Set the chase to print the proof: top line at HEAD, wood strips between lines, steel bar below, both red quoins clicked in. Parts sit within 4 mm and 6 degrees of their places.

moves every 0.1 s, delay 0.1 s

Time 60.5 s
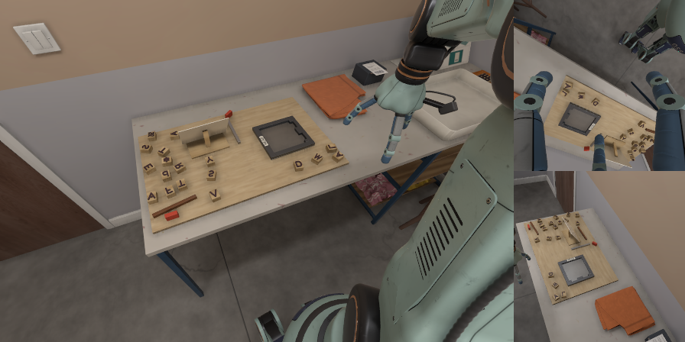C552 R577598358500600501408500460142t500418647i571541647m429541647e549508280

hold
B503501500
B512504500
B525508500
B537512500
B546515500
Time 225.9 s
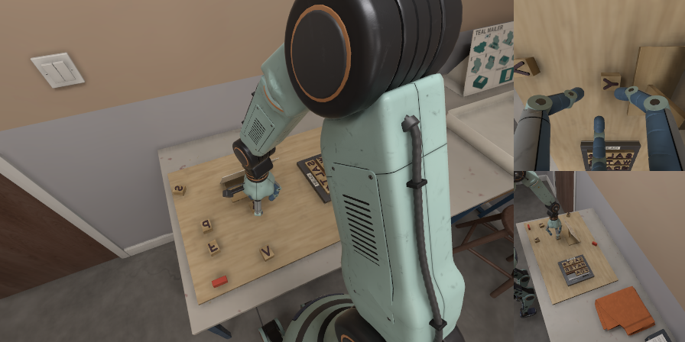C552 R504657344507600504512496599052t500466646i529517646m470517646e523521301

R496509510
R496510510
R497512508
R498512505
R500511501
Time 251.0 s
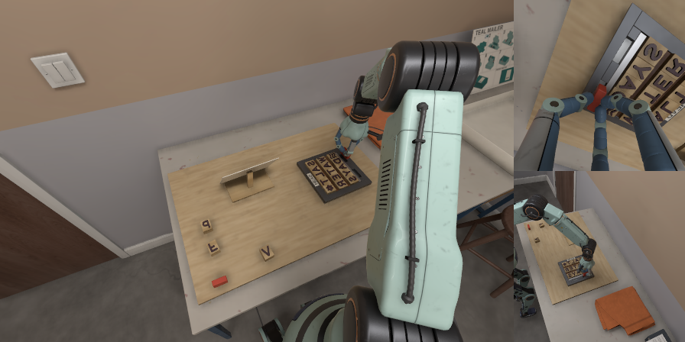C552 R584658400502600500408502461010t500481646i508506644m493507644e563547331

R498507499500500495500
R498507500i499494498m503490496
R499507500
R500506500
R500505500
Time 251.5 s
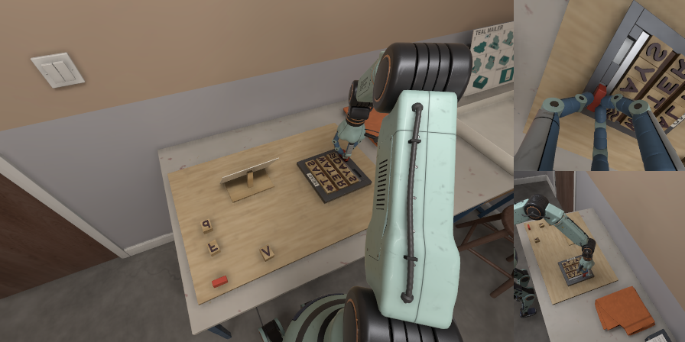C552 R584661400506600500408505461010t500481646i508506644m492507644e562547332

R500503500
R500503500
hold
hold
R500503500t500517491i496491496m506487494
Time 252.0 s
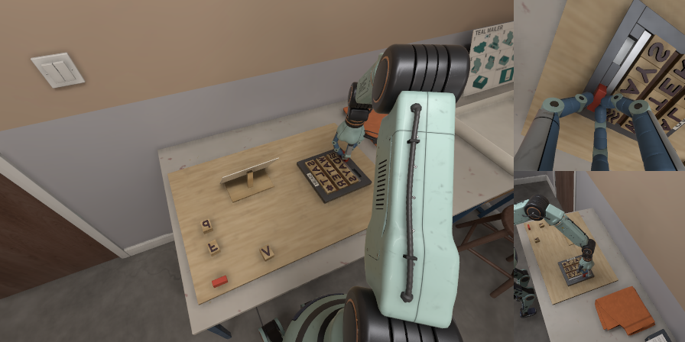C552 R584662400506600500408506461010t500481646i509506644m492507644e562548333

R500505500t500525485i485485487m517482485
R500507500t500533477i475480476m526477473
R501508500t500534476i474479474m528476470
R501509500500501500500t500534475i475478474m528475469
R501509499t500533476
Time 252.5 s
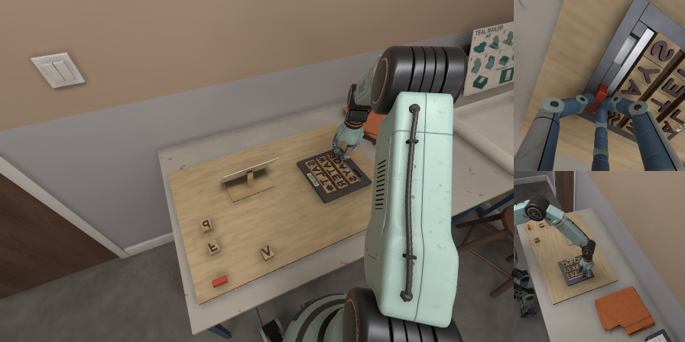C552 R584664400506600500408506461007t500484645i506507642m494507643e562549333

R501511499500500500500t500532477
R501512499i477477475
Rt500531480i472479471m530478468
hold
R501511499
hold
Rt500530480i472479471
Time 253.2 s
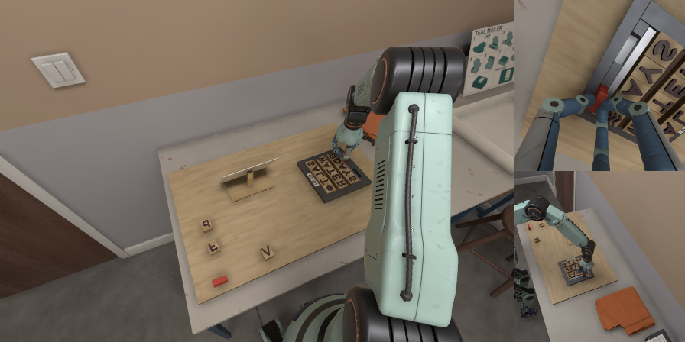C552 R584664401507600501408507461007t500485644i505508642m495508643e562549334

R501512499
R501514499
hold
R501515499
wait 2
R500506500t500523487i478483480m524482478
R500500500500500500500t500508496i491493494m509493494
R501499501t500499500i501500500m499500500
Rt500498500i501501500m499501500
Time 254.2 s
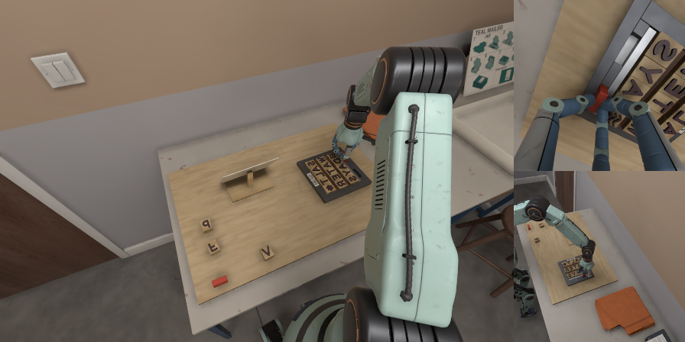C552 R584664401507600501408507461008t500484644i505508642m495508643e562549333

R500500500
hold
hold
R501496498500499505500t500500499i501500500m500500499
R502493497500499508500t500498502i509502504m491502503
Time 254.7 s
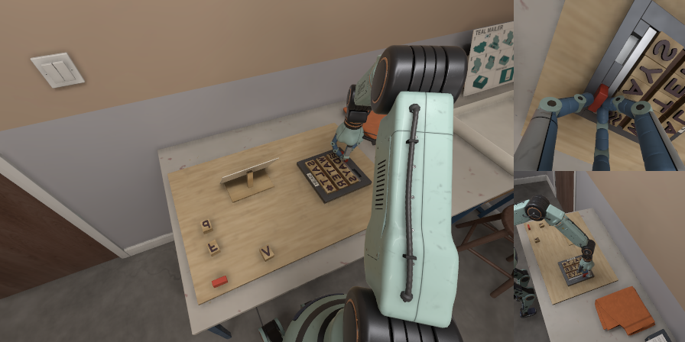C552 R584664401507600501408507461013t500482644i507510642m493510644e562549333

R502491498500499506500t500498503
R501491499t500499501i502496501m499495500
R501493500t500510496i487489493m514488492
R502497501t500504500i499497501m501497501
R503499501i500499503m499500503
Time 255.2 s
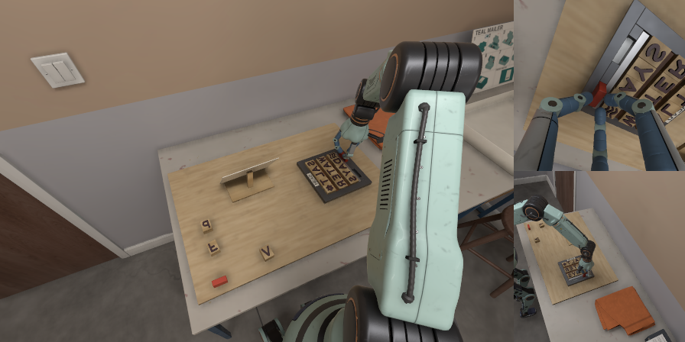C552 R584660400499600501408500460013t500482645i511507644m490507644e564547331

R503499501t500499503i502501504m497502504
Rt500502501i498499501m502499501
R501501501t500504500i495497500m504498500
Rt500505500i495497500m504498500
R500502500t500505500i496498500m504498500
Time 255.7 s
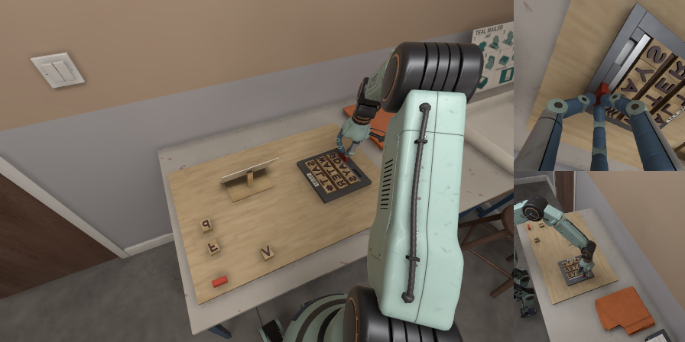C552 R585659400499600501408500460007t500486646i509505647m492505646e565547331

R500502499t500505500i496498500m504498500
R500503499t500505500m504498500
R500505500t500505500
R500508500t500504498i493497496m507496496
R500510500t500505497i493497496m508496495
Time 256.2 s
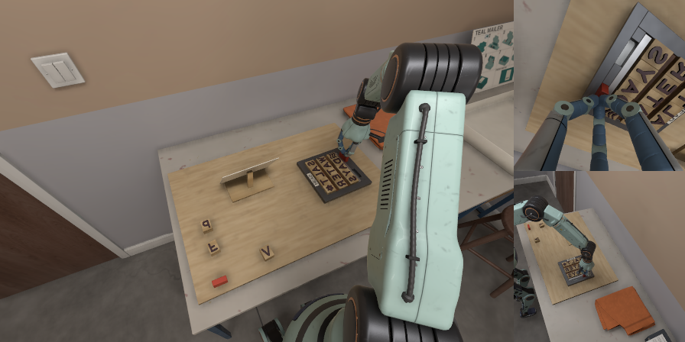C552 R586660400499600501408500460000t500491648i506503648m493504648e565547332

R499512500499500500500t500505497m508496496
R500514500
R500515499i495498498m507498497
R500517499m506498497
R500518499t500505497i495498498
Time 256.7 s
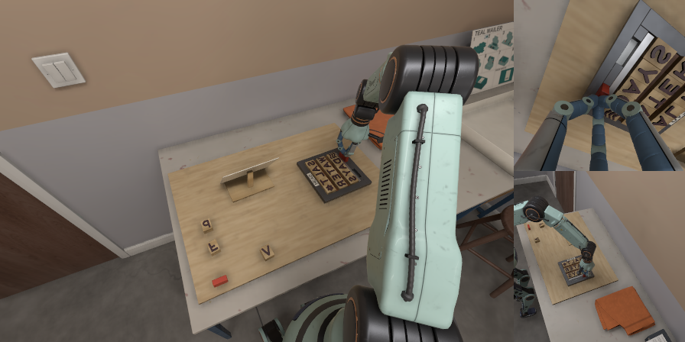C552 R586661401500600502408500460000t500491647i505501646m494502647e565548333

Ri496498499
Rt500514492i485492491m517492490
Rt500523486i474487480m528486479
Rt500528481i469484473m533484472
R500516497i470485474m532485473
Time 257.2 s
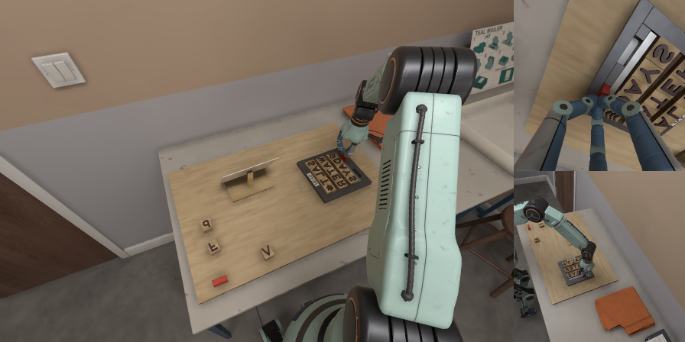C552 R586661402500600502408500460000t500491647i504500644m494499645e565549333

R500517497t500528482i470485475
R500518497m533486474
hold
R501518496
hold
R500518496m533486474
hold
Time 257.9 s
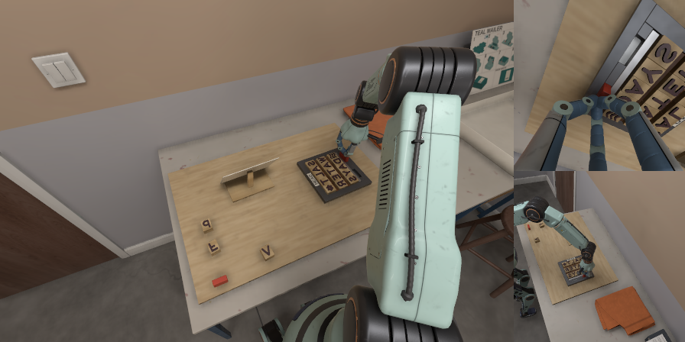C552 R586662402500600502408501460000t500491647i503500644m494499644e565549333

R500520496
R501521496
R501521496
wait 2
R500523496
R500525496
hold
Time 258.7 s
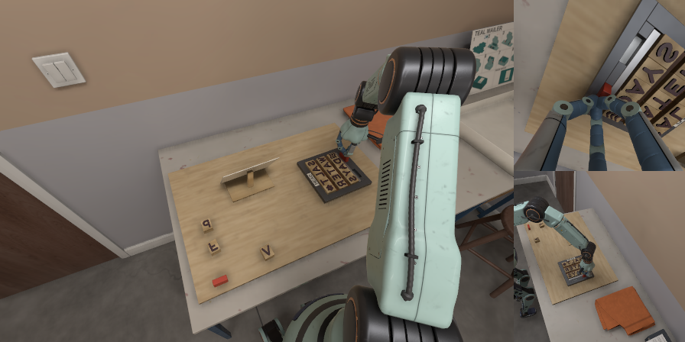C552 R586662402500600503408501460000t500491647i503500644m494498644e565549334

hold
R501526495
R501527495t500526483i473486479m531490478
R500527494t500523487i477488484m527492484
Rt500519490i482491489m523495489
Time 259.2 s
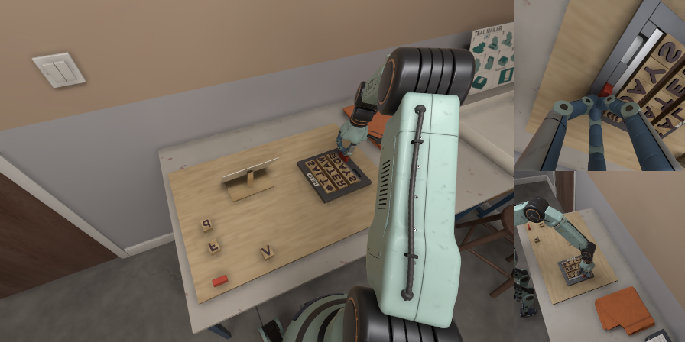C552 R586662403500600504408501460000t500490647i502500643m493496643e565549334

Rt500515493i487494494m518498494
Rt500511495i492497497m513501497
R500525495t500509496i494498499m511502499
R500515495
R500504495
R499498495t500511495i495498498
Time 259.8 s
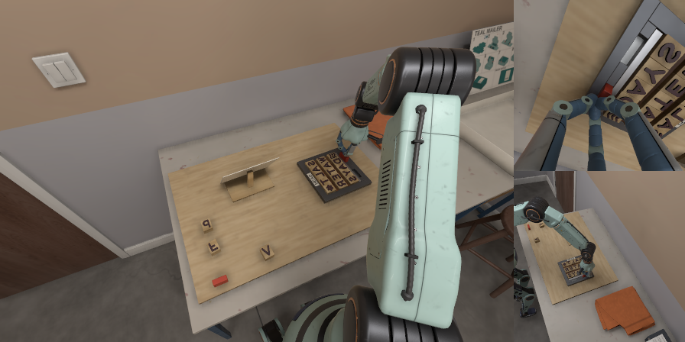C552 R586662402500600503408501460000t500488648i502500644m492496644e565549333

R499496496t500512495i493497497m513501496
R499496498t500512494i491496495m514500494
Rt500512494i490494494m515497493
Rt500513493i488493492m516496491
Ri487493492m517496491
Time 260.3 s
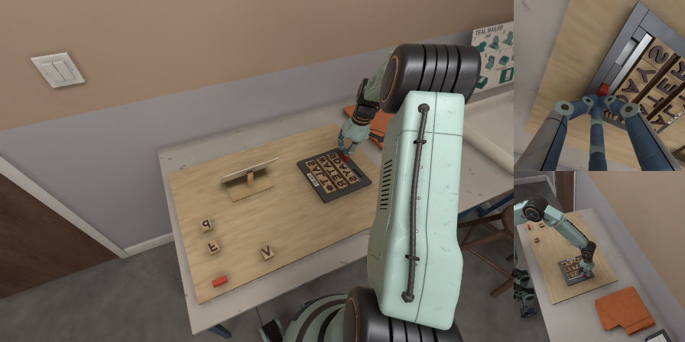C552 R585660400499600501408500460000t500490648i503502646m493499647e565548332

Rt500514493i486492491m518495490
Rt500508496i494496496m511499495
Rt500506497i497498498m508501497
R500502499m507501497
Rt500506497m507500497
Rt500505497i497497498
hold
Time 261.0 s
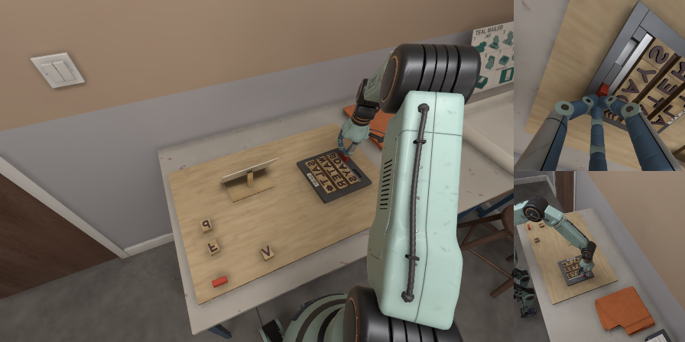C552 R585660400499600501408500460000t500490648i504503646m492500647e565548332

hold
R501502500i498497498m507499497
R501504500
R500505499m506499497
R500506498t500505497
R501506497
R501507496
R501507496i499498499m506500498
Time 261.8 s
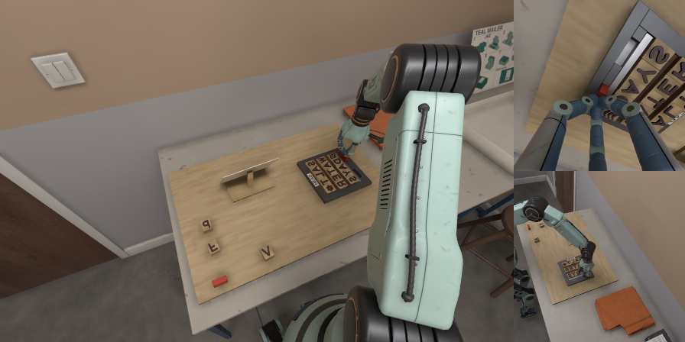C552 R586661400499600501408500460000t500490647i503502645m491499646e565548332

R501507496
hold
Rt500514492i488492491m518494490
Rt500524485i477486480m529488478
Rt500528481i472483474m534486472
R501506497
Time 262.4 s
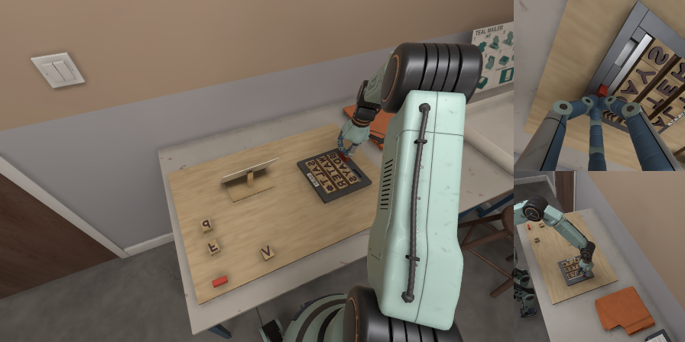C552 R586661400499600502408500460000t500491646i502502644m492497645e565547332

R501506496i473483475m534487473
R500506495
R500506494i473483475m535487473
R500506494t500527482
Ri473482475
hold
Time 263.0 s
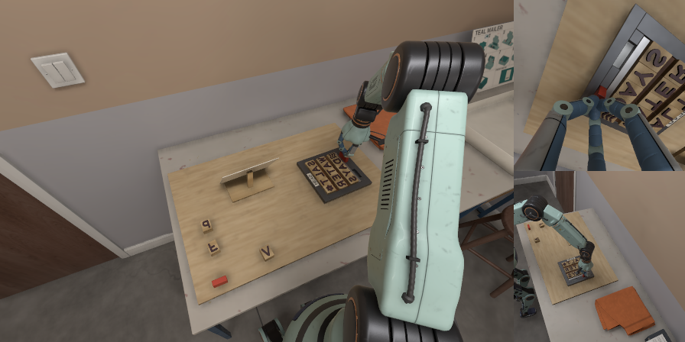C552 R586661399499600502408500460000t500492646i499502644m491496645e565546331

Rm536489473
hold
R499506498
R500503499
R500500500i476482475m535488473
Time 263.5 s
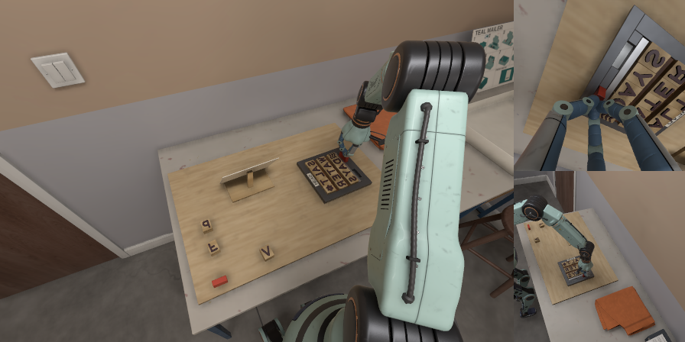C552 R586661398500600501408500460000t500492646i496503644m491495645e565546331

R500498501t500518488i486488485m526493482
R499496503t500500497i506500498m507504495
R498497504497500499500t500487500i521508503m491513500
R497500504493500497500t500486500i522509503m489513501
R497503505492500496500i517506503m490512502
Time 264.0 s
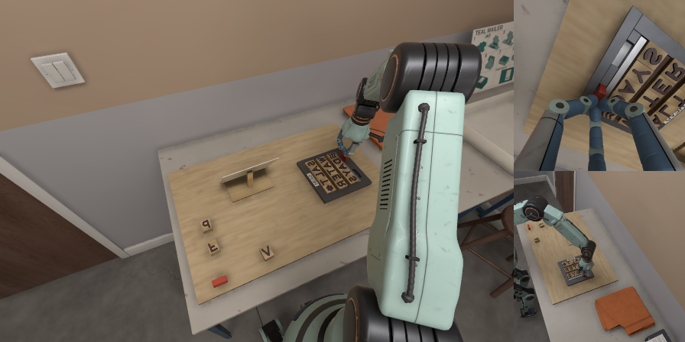C552 R585659399500600498408499460007t500486645i506507644m489501644e564547332

R498503505493500497500t500495501i509503502m494507502
Ri504500501
R500500500499500499500
Rm500501500
hold
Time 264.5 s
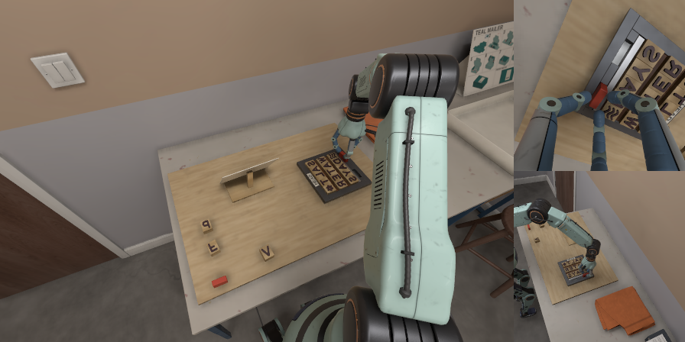C552 R584660400504599489408500460028t500478647i519511646m481511647e563553335

hold
R500502500
R500504499499501500500
R500506499
R500507499t500505500i496498500m504498500
R500505500
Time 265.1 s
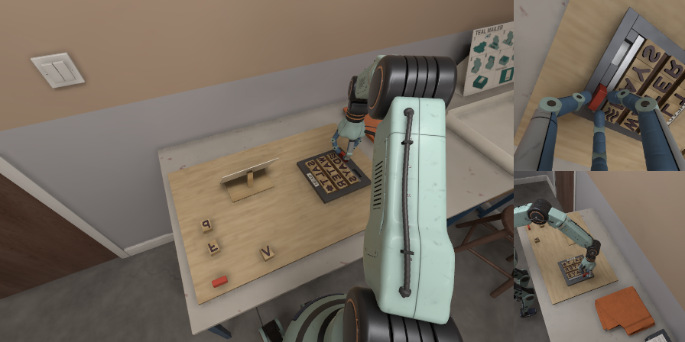C552 R584662400504599488408499461029t500478647i519511647m481511647e563554336

R499503500t500505500i496498500m504498500
hold
Rt500504498i495497497m505497497
Rt500508496i490494495m510494495
Rt500511495i487492493m513492493
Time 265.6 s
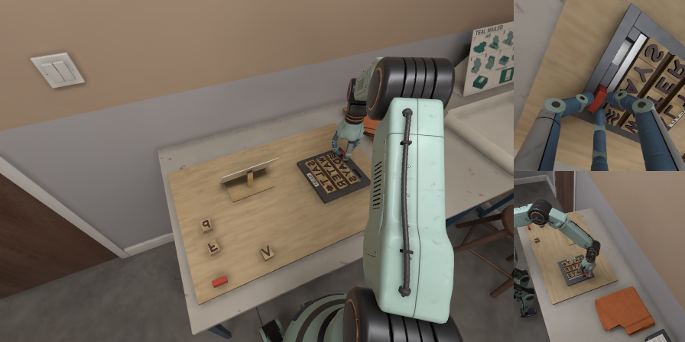C552 R584663400504599489408499461020t500482647i516510647m485510647e563554336

Rt500511495i490492494m510492494
Rt500512495i493492496m507492496
Rt500512494
Rt500512495i495492497m505492497
R500499500t500511495i495492496m505492496
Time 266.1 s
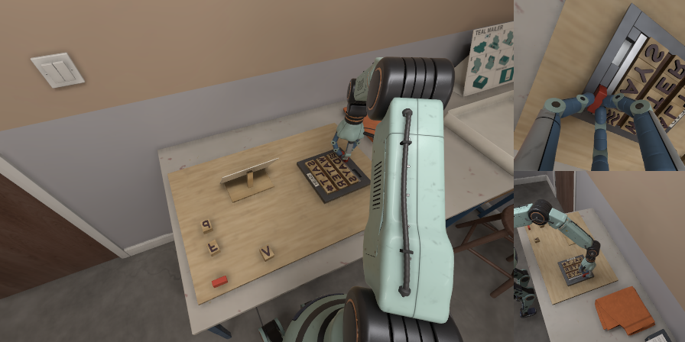C552 R584663400504599489408499461013t500483646i510508645m490508645e563555336

hold
hold
R500499499501500500500t500520489i487486490m513486490
R500499499502500500500t500529482i477481480m523480480
R500499499504500502500t500530480i476480477m525479477
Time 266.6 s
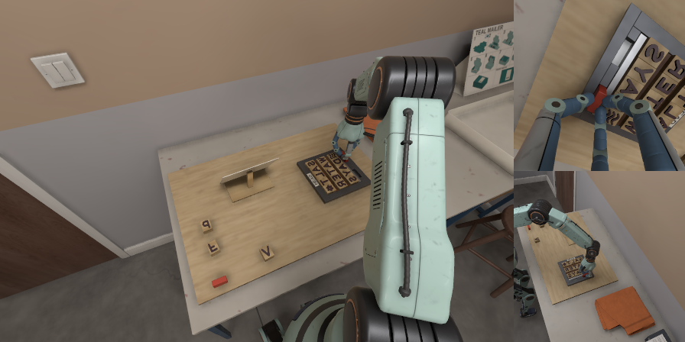C552 R584663400504599489408500461011t500483646i509507644m490507644e563554336

R501498498506500503500t500531480i478479479m523479479
R501498498506500503500t500528483i477483479m524483478
R501499498506499502500
R501499498505500502500t500527484i478483480m523483479
R501499498503500501500i479483481m522483480
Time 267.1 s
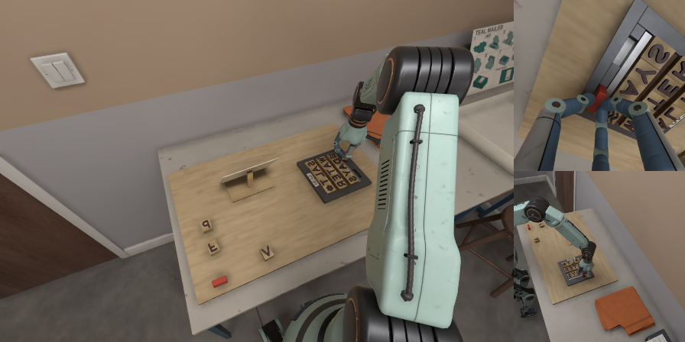C552 R584662399500600500408500460008t500484646i505508643m494508643e564549333

hold
Rt500525485i480483482m521483481
Rm520483481
R500501500t500525486i480484483m520483482
hold
R500502501i481484483
R500502501500499501500
R500503501t500524486m519483483
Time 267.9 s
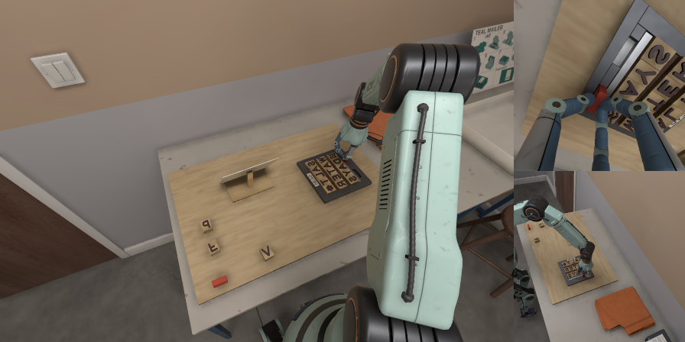C552 R585662399499600501408500460008t500484646i505508643m494508643e564548332

R500505501
R500505501
R499506501
hold
R500503500
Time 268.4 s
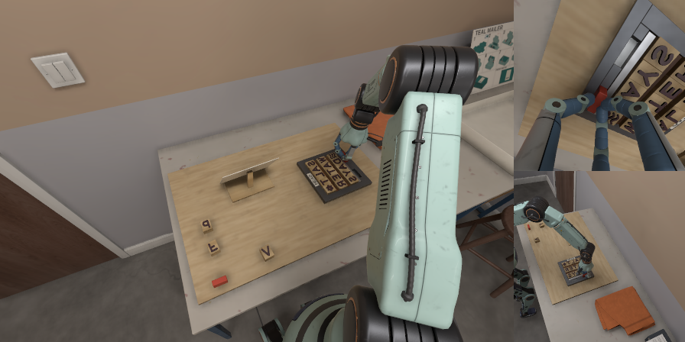C552 R585663400499600501409499459008t500484646i505508643m494508643e565549332

hold
hold
R499505500
R499506500t500526484i479483481m521481480
R499508499500500500500t500528483i477482479m522480478
R500510499t500531479i474480474m526478473
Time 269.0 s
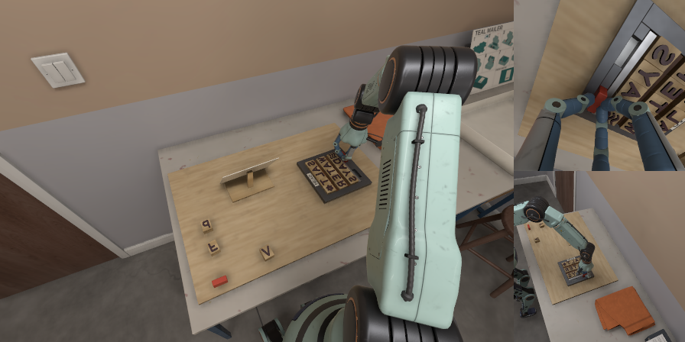C552 R585664400499600502409500459007t500484646i505508642m494508643e565549333

R500512499t500533477i472479470m528477469
R500513498i472478470m530478469
Rt500533477
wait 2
R500513498
R500514498
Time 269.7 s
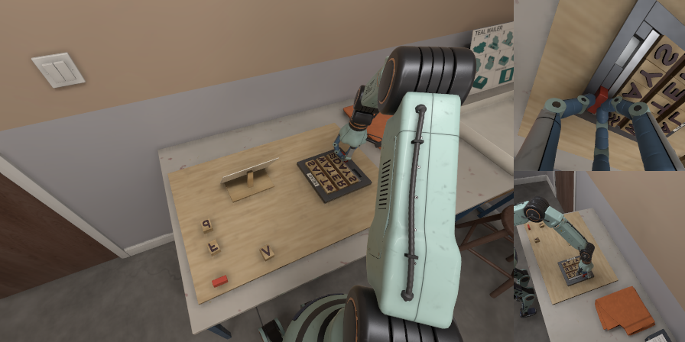C552 R585664400499600503409500459007t500485645i504509642m494509643e565549333

R500515498
R499515498
R499512499m529477469
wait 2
R500506500t500528483i476480477m525480476
R500501500500500500500t500522487i482483484m519483483
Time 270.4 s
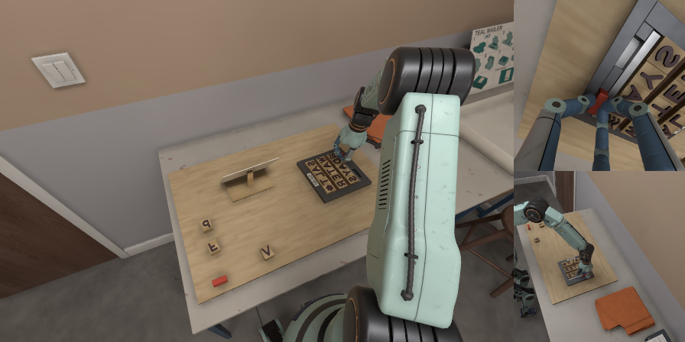C552 R585665400499600503409500459007t500486645i504509642m495509643e565549333

R500498500t500517491i488486490m514486489
R500497500t500515493i491488492m511488491
R500497500t500514494i493490494m508490493
Rt500513494i494491495m507491494
Rt500511495i496492497m505492496
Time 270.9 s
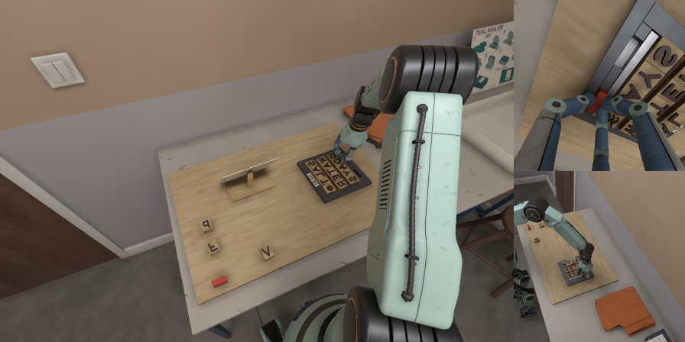C552 R585665399499600503409500459009t500484646i505508643m494508643e565548332

Rt500509496i498494498m503494497
Rt500508496i499495498m502495498
R501499501t500505497i502497499m499497499
R501500501t500500499i507501502m493500502
Rt500496500i511503503m489502503
Rt500495501i512503504m489503503
Rt500495500i511502503m489501502
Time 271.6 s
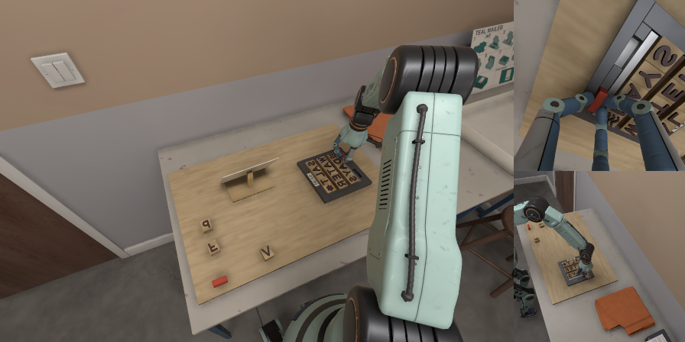C552 R585664400499600503409500459018t500481646i512511645m487510646e565548332

Rt500498500i509500502m492501501
R500500499i509500502m493500501
R499494498
R498487497500501500500t500497500i510502501m493502501
R490482490500505500500i504502500m498502500
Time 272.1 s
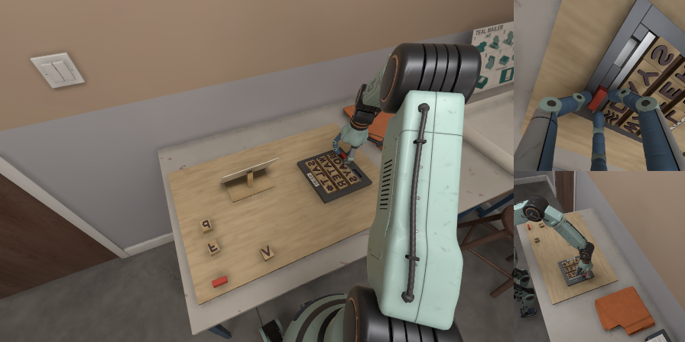C552 R585662399499600503409500460032t500478647i523511647m478511647e565547331

R480480480500509501500i499502499m501501499
R470482470500512501500i496501499
R462486462499516500500
R459491459499517500500m501500500
R458494458499518501500
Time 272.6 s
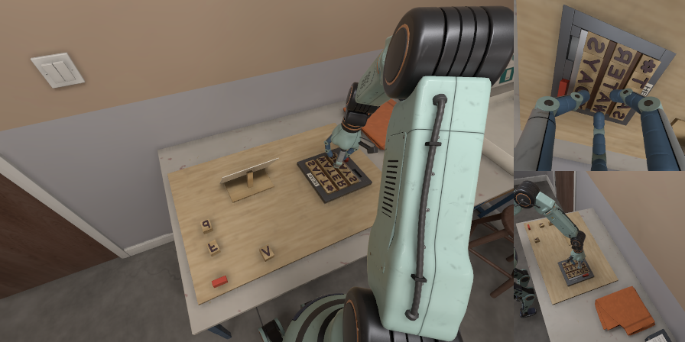C552 R570653385499600503402500481035t500475647i522513647m478512646e557533322

R457495457499518501500
R457496457499518501500
R457497457498518501500
R457497457498518501500
R457498457499519500500
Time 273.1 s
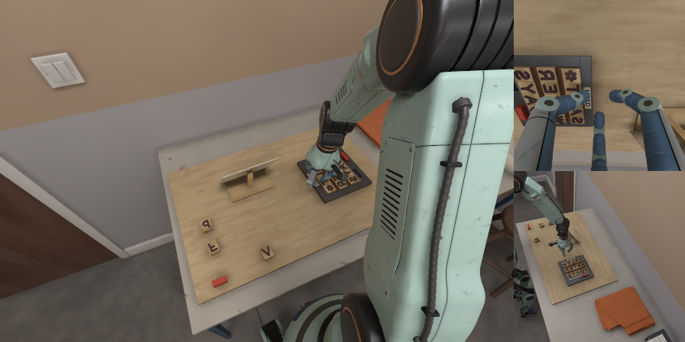C552 R547651361499600502401499514035t500475647i522513646m478512646e546521308

R457498457499519500500
R457499457499518501500
R457499458499518501500
R457500457499518501500
R457500457499518501500
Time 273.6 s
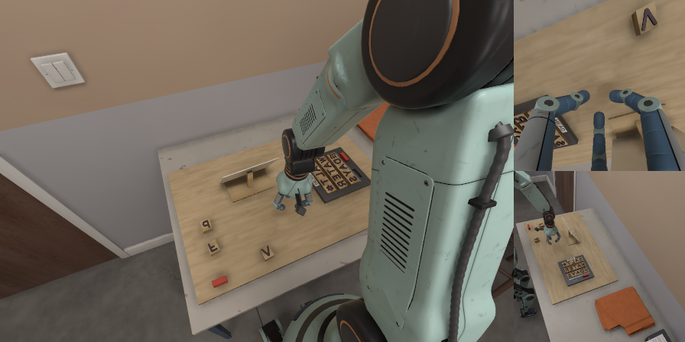C552 R523650338500600502412499547035t500475647i522513646m478512646e536514294

R456500458499519501500
R456501457499519501500
R457501458499518501500
R456502457499518501500
R456503458499518501500
